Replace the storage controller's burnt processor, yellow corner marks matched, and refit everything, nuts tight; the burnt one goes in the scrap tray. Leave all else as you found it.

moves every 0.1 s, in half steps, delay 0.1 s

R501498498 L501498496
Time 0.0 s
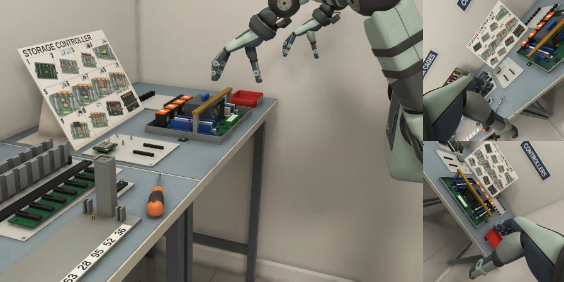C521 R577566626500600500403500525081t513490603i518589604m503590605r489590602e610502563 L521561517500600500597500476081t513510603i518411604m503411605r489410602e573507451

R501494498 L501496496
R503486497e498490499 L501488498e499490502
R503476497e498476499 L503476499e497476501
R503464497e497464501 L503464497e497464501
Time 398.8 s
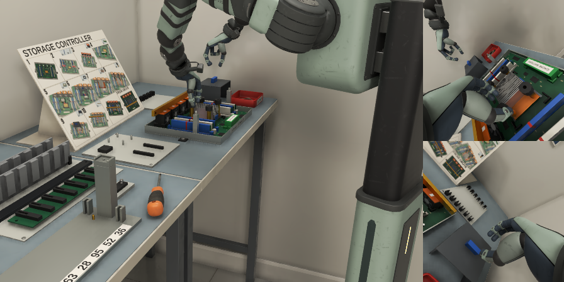C521 R508585674499600500406499535028t512519604i520560605m505559605r492534556e578500627 L490601604507600496465498406035t521488605i518440605m503440605r490439602e493506535

L525500439t495496499
L579496455
L583500495
L544500536
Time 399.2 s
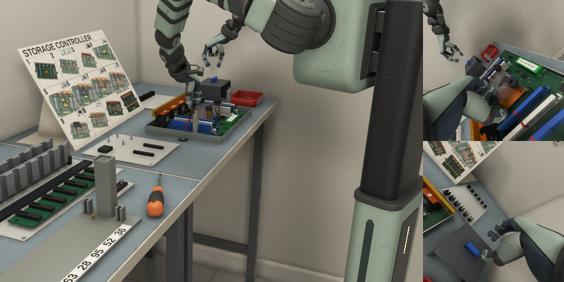C521 R507585675499600500406499535028t512519604i520560605m505559605r492534556e578499627 L494601597506600497466500406033t513482604i518438605m503435606r489436603e492500531

L478498554
L430502540
L433504492
L454500453t492497500
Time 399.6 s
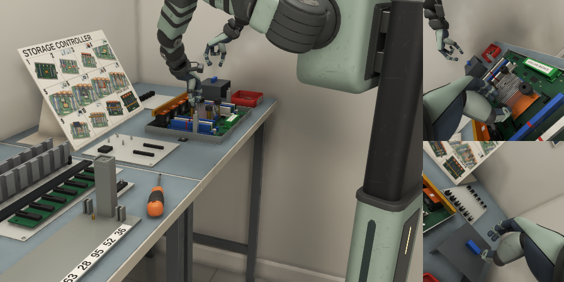C521 R508585674499600500406499535028t512519604i520560605m505559605r492534556e578500627 L490601604507600496465498406035t520487605i518440605m503439605r490439602e493505536

L526500441t496497500
L579496455
L583498495i501506500
L542500537i500505500
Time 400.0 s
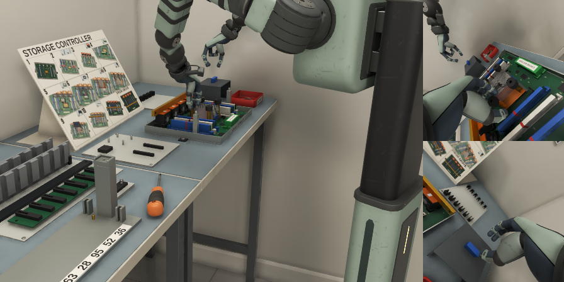C521 R507585675499600500406499535028t512519604i520560605m505559605r492534556e578499627 L494602597506600497465500406033t512482604i518438605m503436606r489436603e492500532

L478498554i500501500
L430502540
L431502491
L452498450t492497500
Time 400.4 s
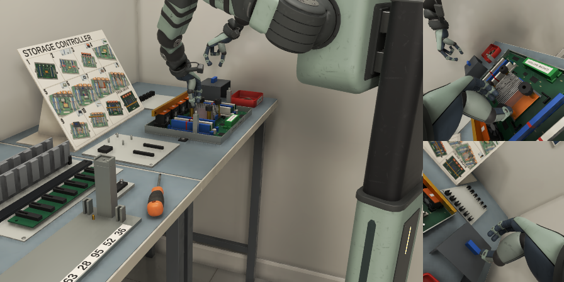C521 R508585674499600500406499535028t512519604i520560605m505559605r492534556e578500627 L490602604507600496465498406034t521487605i518440605m503439605r490439602e494505536

L526500441t495497499e490470471
L580496457t499499500
L583500495
L542500535i501505500
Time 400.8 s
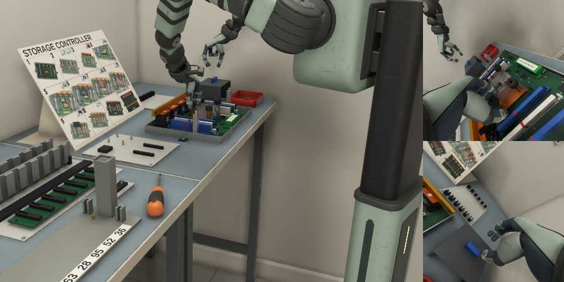C521 R507585674499600500406499535028t512519604i520560605m505559605r492534556e578499627 L494602597506600497466500406033t513482604i517438605m503436606r489436603e492500531

L478498554i500501500
L431502541
L430502493
L452498450t492497500
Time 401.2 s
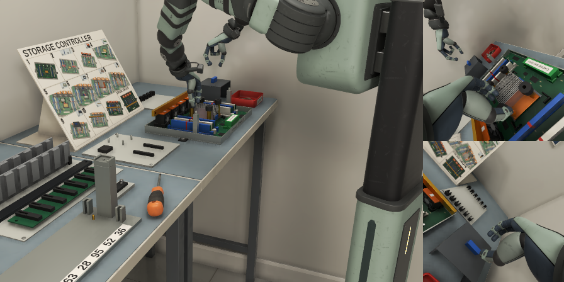C521 R508585674499600500406499535028t512519604i520560605m505559605r492534556e578500627 L490602604507600496465498406035t521487605i518440605m503439605r490439602e493506535

L527500440t494496499
L581496455t498499499
L582500497
L542500535i501505500
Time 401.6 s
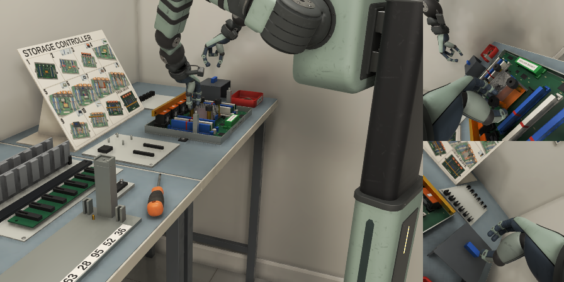C521 R507585674499600500406499535028t512519604i520560605m505559605r492534556e578499627 L494602597506600497466500406033t512482604i517437605m503436606r489436603e492500531

L478498554i500501500
L431502542
L438504511
L461500485503500503500t492496500
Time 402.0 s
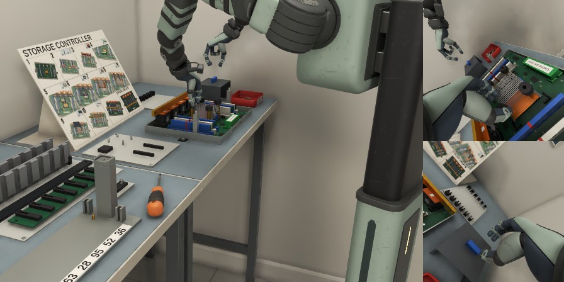C521 R508584674499600500406499535028t512519604i520560605m505559605r492534556e578500627 L490602605507600496465498406036t521488605i518440605m503439605r490439602e493506536

L507502475504502508500t494495500
L532500478506500513500t499498500
L531496486505500510500
hold
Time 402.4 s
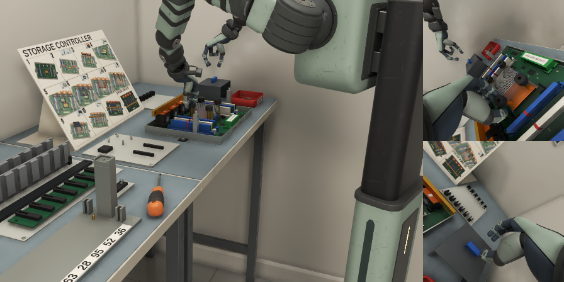C521 R507585674499600500406499535028t512519604i520560605m505559605r492534556e578499627 L490602601501600499465499406030t512482604i518440605m503439605r490439602e493503534

hold
hold
hold
hold
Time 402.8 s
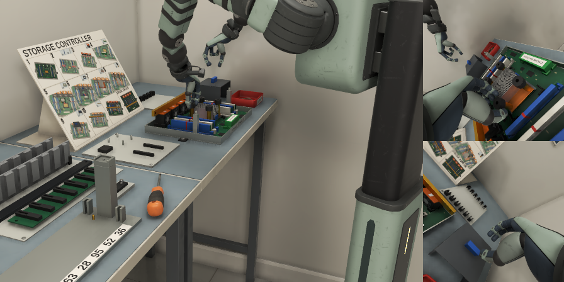C521 R507585674499600500406499535028t512519604i520560605m505559605r492534556e578500627 L491602601500600499465499406029t512482604i518440605m503439605r490439602e494502535

hold
hold
L501498496
hold
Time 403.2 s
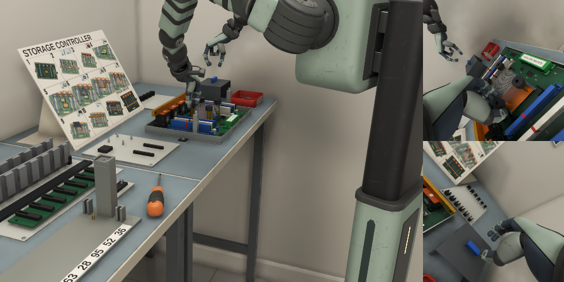C521 R508585674499600500406499535028t512519604i520560605m505559605r492534556e578499627 L491602601500600499465499406029t512482604i518440605m503439605r490439602e494502535

hold
hold
L489496502496500492500
L473496503494500487500
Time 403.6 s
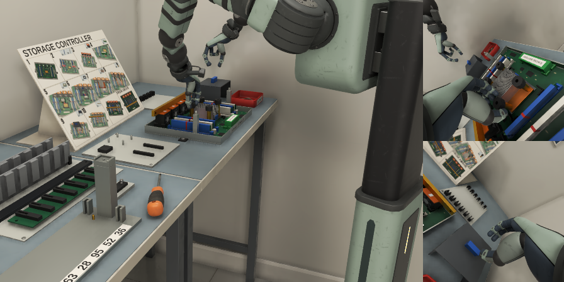C521 R508585674499600500406499535028t512519604i520560605m505559605r492534556e578499627 L491602601501600499465499406029t512482604i518440605m503439605r490439602e494501535

L468496488497500490500
L481498470
L533498459
L580498464
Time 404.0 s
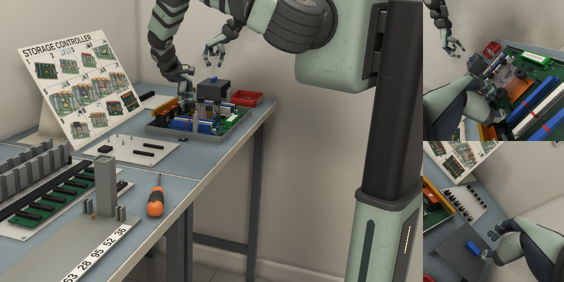C521 R507585674499600500406499535028t512519604i520560605m505559605r492534556e578499627 L486602598506600497465500406032t512482604i517435606m503439605r490439602e491504532

L578502497i501509499
L539502534i501505499
L475498550i500501500
L431500541
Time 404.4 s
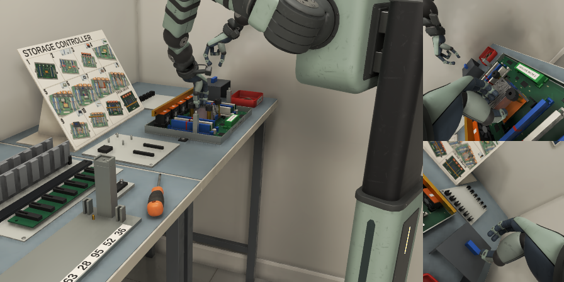C521 R508584674499600501406499535028t512519604i520560605m505559605r492534556e578499627 L497601601506600497465499406029t513482604i517440605m503439605r490439602e495501535

L432502494
L457498454
L528498442t496497500e489472472
L581496455500500500500t499499500
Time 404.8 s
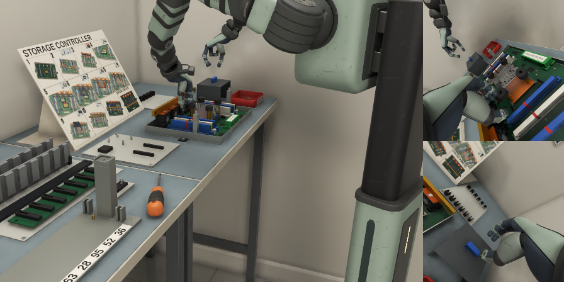C521 R507585674499600500406499535028t512519604i520560605m505559605r492534556e578500627 L486602599506600497465499406032t513482604i517437606m503439605r490439602e491505533

L581500494
L538500536
L476500553
L430502538
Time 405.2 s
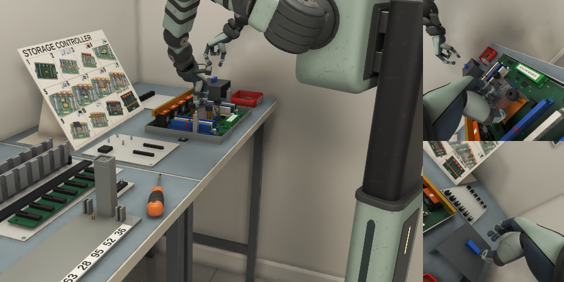C521 R508584674499600501406499535028t512519604i520560605m505559605r492534556e578499627 L497601602506600497465499406030t512482604i517439605m503439605r490439602e494501534

L432502494
L455498453
L527500440t496497500
L581496455t499499500
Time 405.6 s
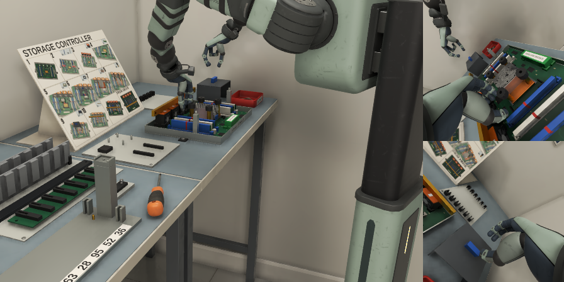C521 R507585674499600500406499535028t512519604i520560605m505559605r492534556e578500627 L486602599506600497465499406032t513482604i517437606m503439605r490439602e491505532

L583498495
L541500534i501505500
L476500553
L430502540
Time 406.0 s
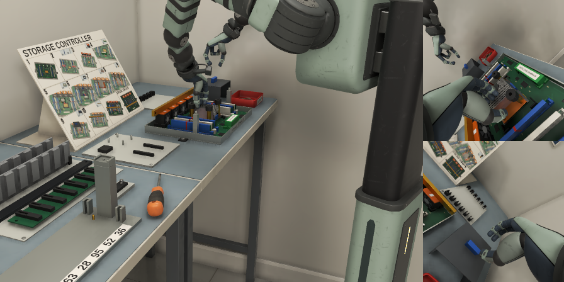C521 R508584674499600501406499535028t512519604i520560605m505559605r492534556e578499627 L497601602506600497465499406030t512482605i517439606m503439605r490439602e494501534

L433502492
L455498453t492497500
L526498441t496497500i500499500
L580496457t499499500
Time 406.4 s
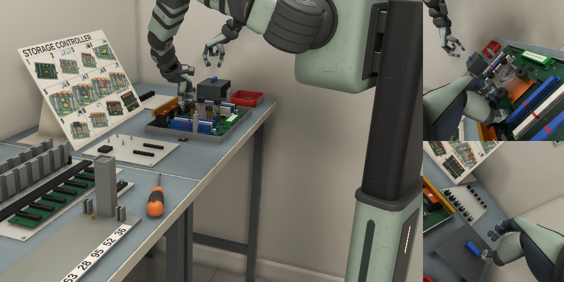C521 R507585674499600500406499535028t512519604i520560605m505559605r492534556e578500627 L486602599506600497465499406032t513483605i517437606m503439605r490439602e491505532

L585500495i501506499
L561502531i501511499m502502500
L484498548i501503499m502503499
L434500539
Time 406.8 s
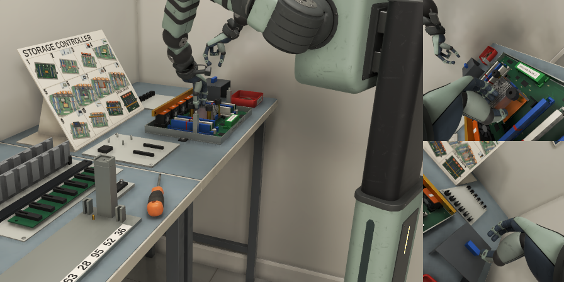C521 R508584674499600501406499535028t512519604i520560605m505559605r492534556e578499627 L497602602506600497465499406029t512482605i517440605m503439605r490439602e495501535

L430502493
L451500454i500499500
L522498442t492498499
L579496455t498499499e509460488
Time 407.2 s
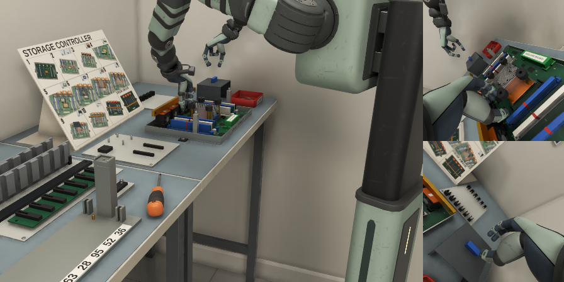C521 R507585674499600500406499535028t512519604i520560605m505559605r492534556e578500627 L486602599506600497465499406032t513482605i518437605m504440605r490439602e491505533

L585498485i501506500
L565500509t501500500i502512499m501500500
L536502518500510500500i501512499m503499501
L511502517504510506500m504497501
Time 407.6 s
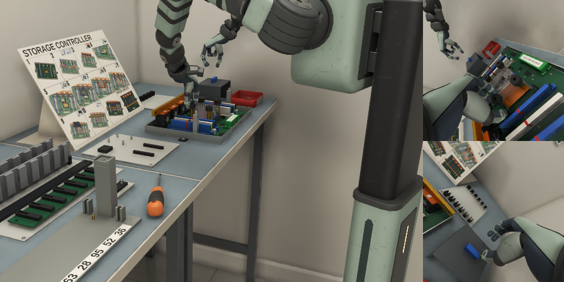C521 R506585674500600501406499535028t512519604i520560605m505559605r492534556e578499627 L490602599503600498469499405029t512482604i517438605m500443604r489440602e493499532

L506502513502506505500i501506499m504494502
Li500499500m502498500
Li500496501m501500500
Lm500501500
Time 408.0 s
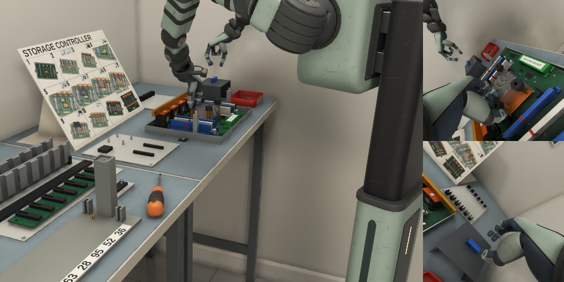C521 R509585674499600500406499535028t512519604i520560605m505559605r492534556e578499627 L492602601500600499465499406029t513482604i518443605m504438605r490439602e494502534

hold
hold
L503496497
L501496496
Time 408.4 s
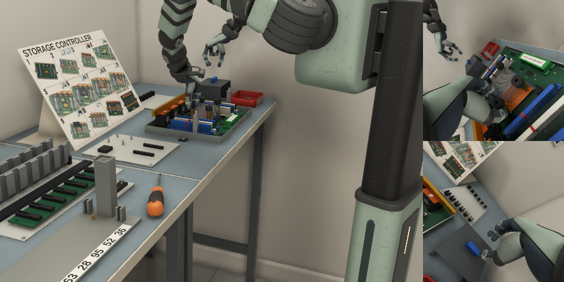C521 R507585674499600500406499535028t512519604i520560605m505559605r492534556e578499627 L491603601500600499465499406030t513482604i518440606m504439605r490439602e494502534

hold
hold
L501498498
hold
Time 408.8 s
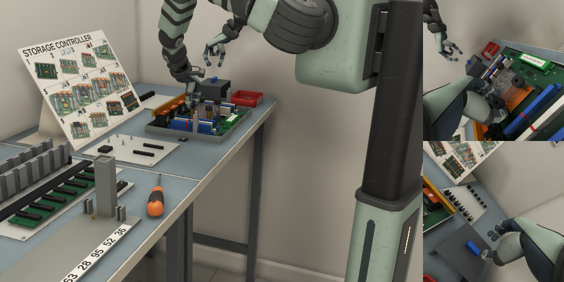C521 R507585674499600500406499535028t512519604i520560605m505559605r492534556e578499627 L491602601500600499465499406030t513482604i518440606m504439605r490439602e494502534

L503490499
L501476498
L501466498
L501464496
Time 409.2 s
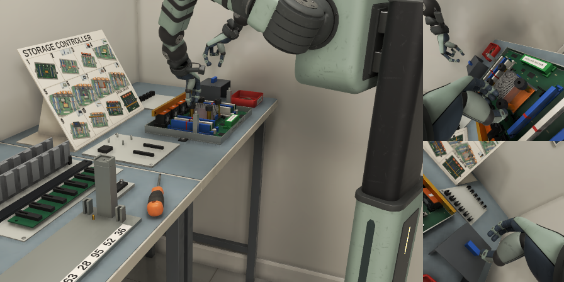C521 R508585674499600500406499535028t512519604i520560605m505559605r492534556e578499627 L491599601500600499465499406030t513482604i518440606m504439605r490439602e494500534

L501474496
L501486498
L501496498
hold
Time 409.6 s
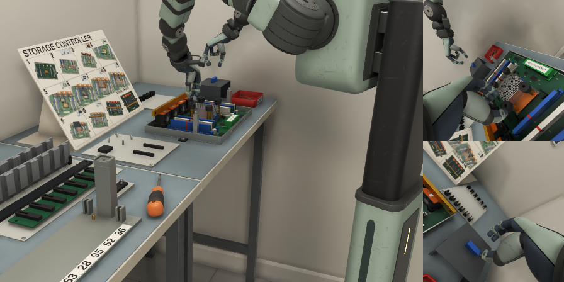C521 R508585674499600500406499535028t512519604i520560605m505559605r492534556e578499627 L491595601500600499465499406030t513482604i518440606m504439605r490439602e495496532

hold
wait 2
L501502498
hold
hold
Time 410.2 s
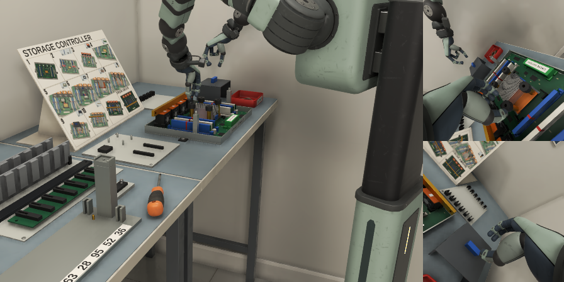C521 R508585674499600500406499535028t512519604i520560605m505559605r492534556e578499627 L491595601500600499465499406030t513482604i518440606m504439605r490439602e495496532

L501498498
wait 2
Lt500503501i500496501m500498501r500501500
Lt500512501i501486501m500491501r500511494
Lt500521500i502477500m501481501r501523481
Lt500525498i502477498m501475499r502526464
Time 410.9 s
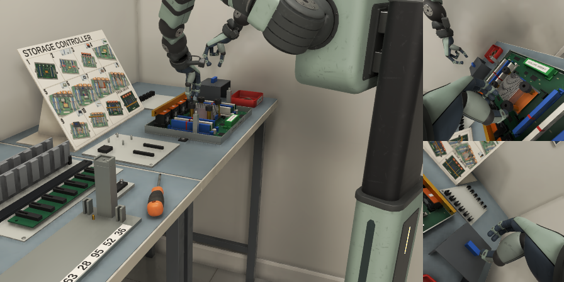C521 R508585674499600500406499535028t512519604i520560605m505559605r492534556e578499627 L491595601500600499465499406036t512485605i518435607m504437606r490442601e495496532

Lt500519498i501484498m501479499r502516461
Lr501505475
Li500497499r500499488
Lr500500495
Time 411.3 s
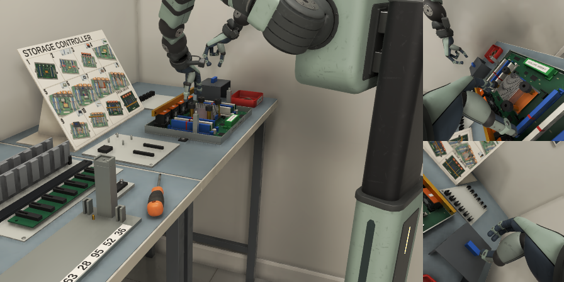C521 R508585674499600500406499535028t512519604i520560605m505559605r492534556e578499627 L491595601500600499465499406081t512510603i520412605m505412606r491467561e495496532

Lt500499500i500502500m501501499
L499498497499492497500t500495501i500505500m501505499
L499498497498482495500t500492501i500508500m500508500r500500499
L499498497497466490500t500490501i501508499m500510500
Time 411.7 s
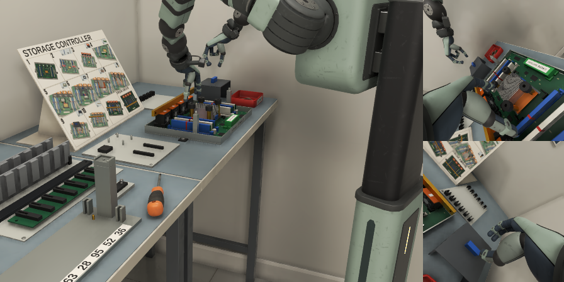C521 R508585674499600500406499535028t512519604i520560605m505559605r492534556e578499627 L491595601501600499467499405081t513509604i519417606m505412605r492467556e495496532

L499498497499454485500t500489500m500511500
L497498497500446483500t500489500i500505499m500512500
L496498494501442481500t500489500i500507500m500512500
L498498495501440479500t500488500i500510500m500512500
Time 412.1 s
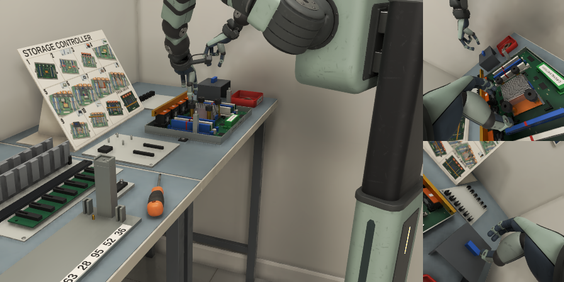C521 R508585674499600500406499535028t512519604i520560605m505559605r492534556e578499627 L490595601512599499499500400059t513496604i520425605m505425605r492466555e494495530

L498498495503440480500t500495500i500510500m500505500
L498498495507438481500t500496500i500505500m500505500
L498498495508438484500t500497500i500504500
L498498493510440485500t500499500i500501500m500501500
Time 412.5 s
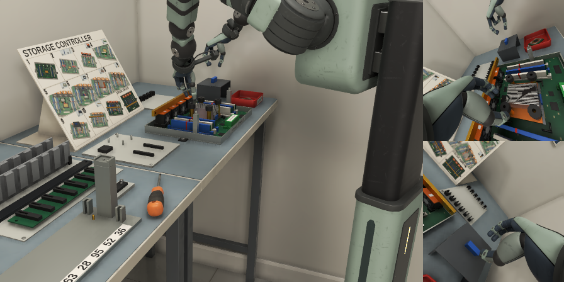C521 R507585674499600500406499535028t512519604i520560605m505559605r492534556e578499627 L490595601524596511544499410039t513487605i520436605m505435605r492466555e492495527

L500500494512440485500t500494499i500504499m500503499r500500499
L500502494514440486500t500499500i500501500m500501500r501500500
L502506494515442489500t500496500i500502500m500502500r500500499
L502520494514448490500t500501501i500499501m500499501r500500501
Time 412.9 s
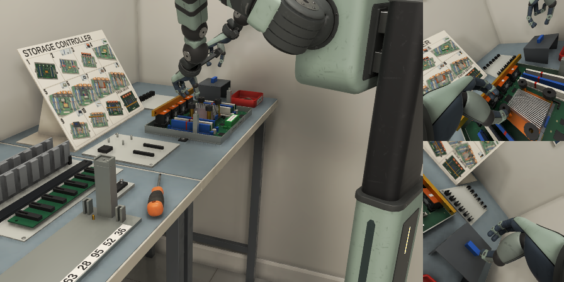C521 R508585674499600500406499535028t512519604i520560605m505559605r492534556e578499627 L490595600525592531579500439032t513483604i520439605m505438605r492466555e492495527

L502532494511460493500t500501500i500499500
L501536496508478496500
L501532496
L501518496
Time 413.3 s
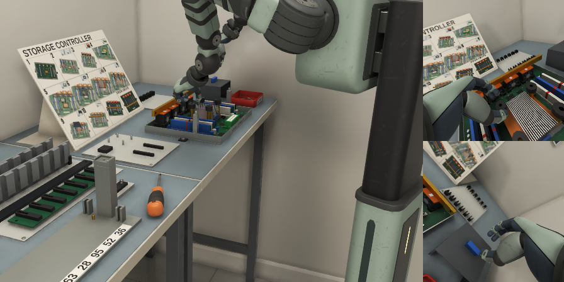C521 R508585674499600500406499535028t512519604i520560605m505559605r492534556e578500627 L490601600518587546593499464034t513484605i520438605m505437605r492466556e493502533

hold
hold
hold
L503498499500498500500t500497500i500503500m500504500
